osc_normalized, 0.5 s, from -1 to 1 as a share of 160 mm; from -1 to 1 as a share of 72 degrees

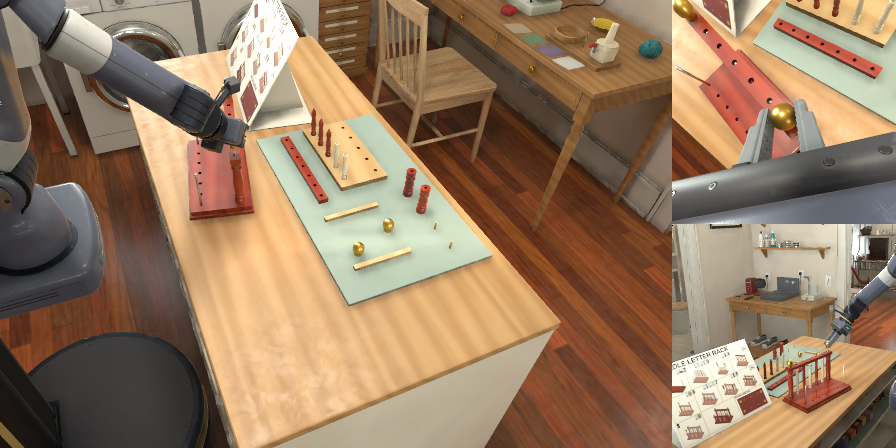R 488 53 201, 42 50 -76, 76 -65 -1, 25. Base. Camera 288 -871 891, 31 63 -71, 91 -40 4

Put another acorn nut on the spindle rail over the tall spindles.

[-0.004, -0.008, -0.058, 0.000, 0.000, 0.000, 1.00, 0.000, 0.000, 0.000]
